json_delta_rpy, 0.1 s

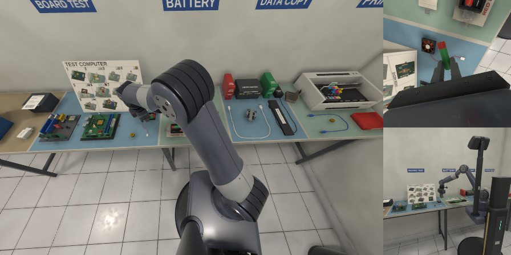R 399 444 911, 17 5 -98, -77 -62 -17, 17. Base. Head 5 58. Camera 9 162 1479, 53 5 -85, 9 -100 0

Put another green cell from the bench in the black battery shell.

{"arm": {"position": {"x": -1.3, "y": -23.5, "z": 0.1}, "rotation": {"roll": 0.6, "pitch": 0.5, "yaw": -3.9}, "grip": 0.11}}
